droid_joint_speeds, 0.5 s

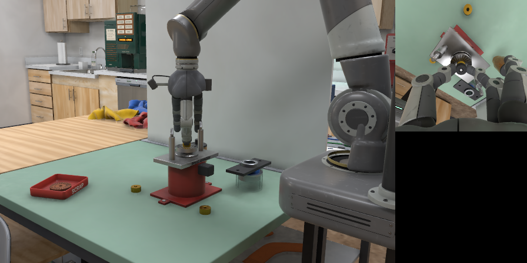R joints -9 10 -3 117 -17 62 38, 503 50 169, 0 0 -100, 66 -75 0, 19, tips 0 -22 175, 30 102 173, 0 20 178, -30 99 174. Torso joints 688. Camera -218 831 415, 64 -74 -22, -75 -66 1

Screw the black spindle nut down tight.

[0.05, 0.00, 0.05, 0.00, -0.01, -0.01, -0.43, 0.81, 0.000, -0.013, 0.002, 0.000, 0.007, -0.004, 0.000, 0.019, 0.003, 0.000, 0.007, -0.005, 0.000]
